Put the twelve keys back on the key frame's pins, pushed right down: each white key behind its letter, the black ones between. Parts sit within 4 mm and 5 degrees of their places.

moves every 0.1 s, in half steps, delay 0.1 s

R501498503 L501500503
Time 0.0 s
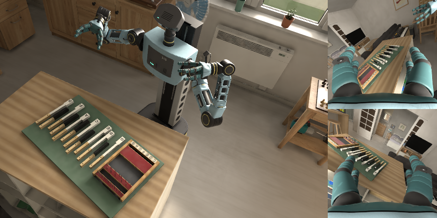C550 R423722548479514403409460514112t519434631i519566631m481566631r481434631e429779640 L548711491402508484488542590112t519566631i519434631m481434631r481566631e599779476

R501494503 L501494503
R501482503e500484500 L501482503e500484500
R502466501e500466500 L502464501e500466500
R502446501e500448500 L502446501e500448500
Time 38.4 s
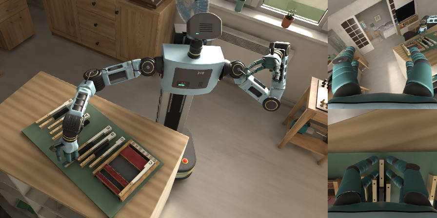C550 R420780400478594473422500563016t519484631i519516631m481517631r481483631e440738491 L632686472440508420429542557112t519566631i519434631m481434631r481566631e679754497

R509504511
R505508506
hold
R501500503500500500500
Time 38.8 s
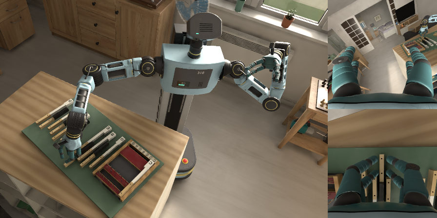C550 R422780403477593472422500563016t519484631i519516631m481517631r481483631e438735494 L632686471440508420429542557112t519566631i519434631m481434631r481566631e679754497

R501498503
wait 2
R502510501
R502520501500502500500
R502528501
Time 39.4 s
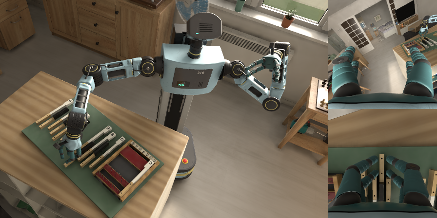C550 R423781403478593472422500563016t519484631i519516631m481517631r481483631e438735494 L632686471440508420429542557112t519566631i519434631m481434631r481566631e679754497

R501530503
R501528503
R501524503
hold
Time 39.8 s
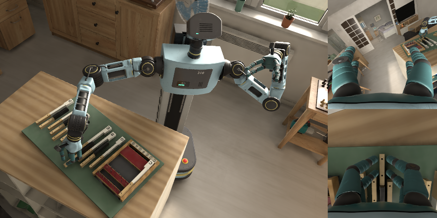C550 R423785403477593473423500564016t519484631i519516631m481517631r481483631e438736494 L632686471440508420429542557112t519566631i519434631m481434631r481566631e679754497

hold
hold
hold
hold
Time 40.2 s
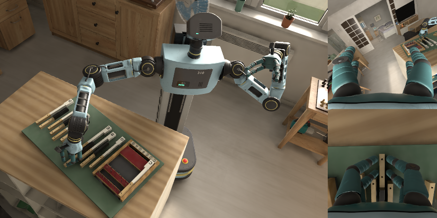C550 R423787403477593472423500564016t519484631i519516631m481517631r481483631e439737494 L632686471440508420429542557112t519566631i519434631m481434631r481566631e679754497

R499500502t500506500i500494500m500494500r500505500
R499502502
Rt500506500i500494500m500494500r500505500
R501500503t500506500i500494500m500499500r500501500
Rt500506500i500494500
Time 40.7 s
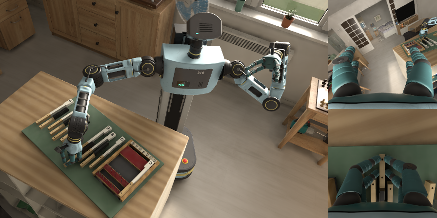C550 R423788403477593472423500564004t519490631i519510631m481513632r481486632e439737494 L632686471440508420429542557112t519566631i519434631m481434631r481566631e679754497

Rt500502499i500498499m500497499r500503499
Rt500508495i500487493m500484493r500515493
Rt500515491i500476485m500472485r500527486
Rt500520487i500470478m500465477r500534478
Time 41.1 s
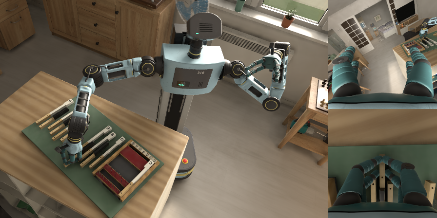C550 R423788403477593472423500564000t519494630i519506630m481511631r481488631e438737494 L632686471440508420429542557112t519566631i519434631m481434631r481566631e679754497

Ri500470479m500466478r500533479
Rt500515492i500477486m500473485r500525486
Rt500514493i500478487m500475486r500523488
R501490503
R501476503
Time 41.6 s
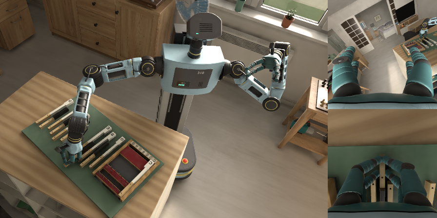C550 R423788403477593472423500564000t519494630i519506630m481511631r481488631e438737494 L632686471440508420429542557112t519566631i519434631m481434631r481566631e679754497

R501452503
R504428501
R521410492
R544406480
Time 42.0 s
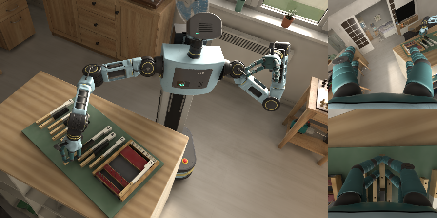C550 R423781403477593472423500564000t519494630i519506630m481511631r481488631e438736494 L632686471440508420429542557112t519566631i519434631m481434631r481566631e679754497

R576428463t500516491i500476484m500472483r500527485
R603458450t500518490i500473482m500469481r500530483
R623482442t500520488i500470479m500466478r500532480
R630492438
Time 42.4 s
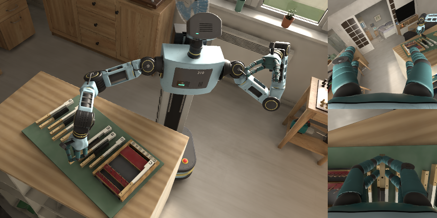C550 R434770397478593473423500564000t519494630i519506630m481511631r481489631e442740487 L632686471440508420429542557112t519566631i519434631m481434631r481566631e679754497

R633496437501498503500t500515492i500477486m500473485r500525487
R633496437t500514493i500478487m500475487r500523488
R633496437
R632498438
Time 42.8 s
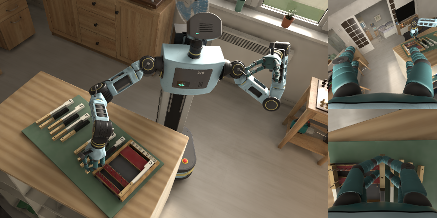C550 R455770387477594473423499563000t519494630i519506630m481511631r481488631e451745473 L632686471440508420429542557112t519566631i519434631m481434631r481566631e680754497

R632500440e578496424
R627504441500498500500e579486428
R613506447e568478442
R595508456t500516491i500475484m500472483r500527485
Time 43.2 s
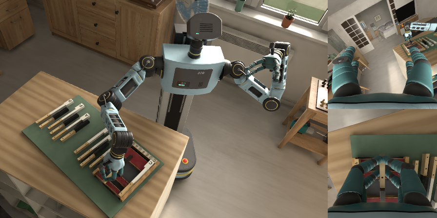C550 R475770377477594474422498563000t519494630i519506630m481511631r481488631e463745461 L632686471440508420429542557112t519566631i519434631m481434631r481566631e679754497

R571508468t500518490i500473482m500469481r500529483
R551508478t499520488i500470479m500466478r500532480
R529508488
R514510494t500515492i500477486m500473485r500525487
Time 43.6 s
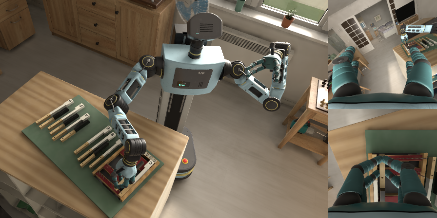C550 R486772371477594474422498563000t519494630i519506630m481511631r481489631e472743454 L632686471440508420429542557112t519566631i519434631m481434631r481566631e680754497

Rt500514492i500478487m500475486r500523488
hold
hold
hold
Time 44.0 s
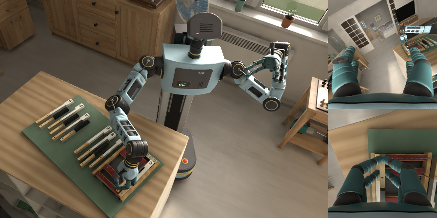C550 R488773370477594473422498563000t519494630i519506630m481511631r481488631e473743453 L632686471440508420429542557112t519566631i519434631m481434631r481566631e680754497

hold
hold
R497498503
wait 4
R499502502
R499506502
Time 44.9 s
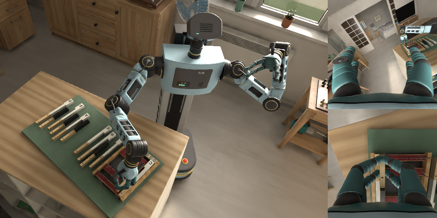C550 R488773370477594473422499563000t519494630i519506630m481511631r481488631e473743453 L632686471440508420429542557112t519566631i519434631m481434631r481566631e679754497

R499512502
R499514504
R499516504
R499516504
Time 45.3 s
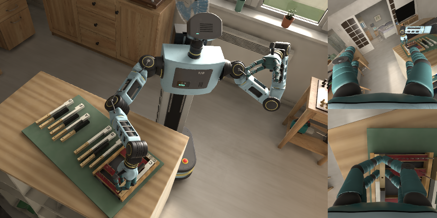C550 R487775370477594473422498563000t519494630i519506630m481511631r481488631e473744454 L632686471440508420429542557112t519566631i519434631m481434631r481566631e679754497

R499516504497500501500
R499514504497500503500
R498510506
R499506504497500503500t499515492i500477485m500473485r500525487
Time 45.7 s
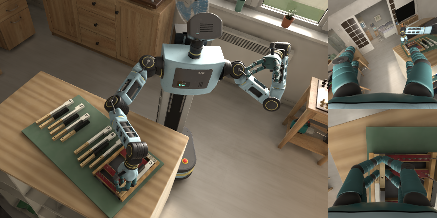C550 R488777371476593472422498563000t519494630i519506630m481511631r481488631e472745454 L632686471440508420429542557112t519566631i519434631m481434631r481566631e680754497

R499502504t499517490i500474482m500471482r500528484
Rt499519489i500471480m500468480r500531482
R497498503500500500500t500520488i500470478m500467478r500532480
hold
R497500503t500515491i500476485m500474485r500525486
R497500503499500502500t500505497i500491496m500491496r500509496
